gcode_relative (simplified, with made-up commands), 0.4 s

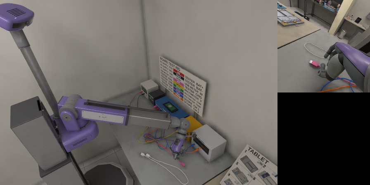R 529 -470 52, 3 -29 -96, -99 -11 0, 7, tips 17 29 104, 18 67 105, 6 36 87, -8 31 78, -18 32 70. Base. Camera 27 -977 1098, 38 73 -57, 84 -53 -12

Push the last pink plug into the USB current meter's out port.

G91 G1 X-0.4 Y-0.4 Z-10.2 A0.3 B-0.3 C-0.3 S7.2
